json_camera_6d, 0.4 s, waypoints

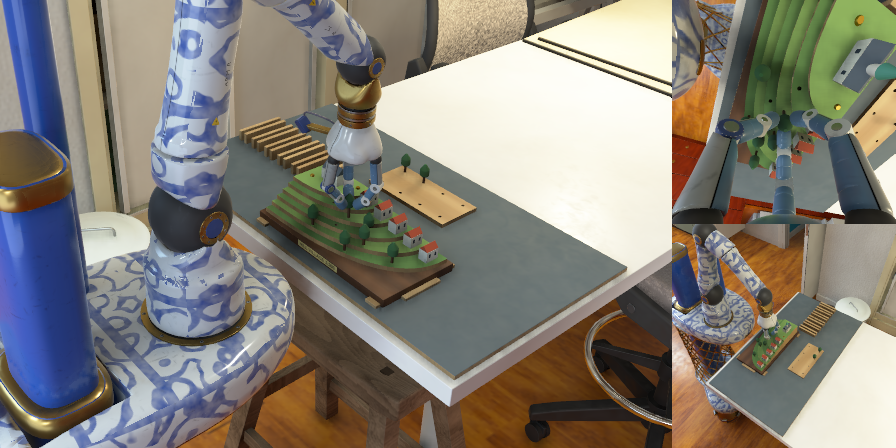R 23 -42 1451, -5 80 60, 81 -31 49, 14, tips 0 -15 147, 14 8 146, -12 7 147. Base. Camera 864, 4 -83 -55
{"arm": {"position": [0.023, -0.042, 1.451], "rotation": [-0.577, -0.515, 0.634, 0.815, -0.313, 0.488], "gripper": 0.014, "thumb": [0.000, -0.015, 0.147], "index": [0.014, 0.008, 0.146], "middle": [-0.012, 0.007, 0.147]}, "base": [0.000, 0.000, 0.000]}

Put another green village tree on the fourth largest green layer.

{"arm": {"position": [0.023, -0.037, 1.454], "rotation": [-0.578, -0.517, 0.632, 0.815, -0.314, 0.488], "gripper": 0.000, "thumb": [0.000, -0.011, 0.145], "index": [0.010, 0.006, 0.145], "middle": [-0.007, 0.004, 0.145]}, "base": [0.000, 0.000, 0.000]}
